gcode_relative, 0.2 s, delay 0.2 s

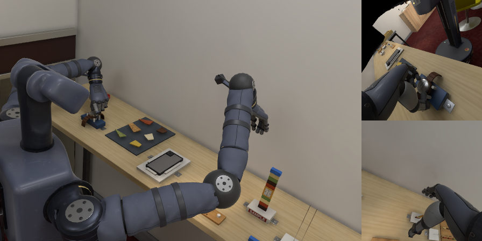R 666 -172 284, 0 0 -100, 100 0 0, 96, tips 15 -12 123, 21 106 124, 4 106 125, -13 107 122, -28 104 102. L 469 485 44, 0 0 -100, 23 97 0, 21, tips 17 -22 106, 17 -71 106, 6 -43 69, -10 -41 61, -22 -40 55. Camera -199 -741 855, 61 62 -49, 76 -62 16

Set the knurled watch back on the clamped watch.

T1 G91 G1 X0.0 Y-0.1 Z0.0
T2 G91 G1 X-0.1 Y0.5 Z0.4 A0.2 B0.1 C20.4 S27.3
T2 M100 (thumb) -1.4 1.4 -0.1
T2 M100 (index) -0.9 -2.0 0.7
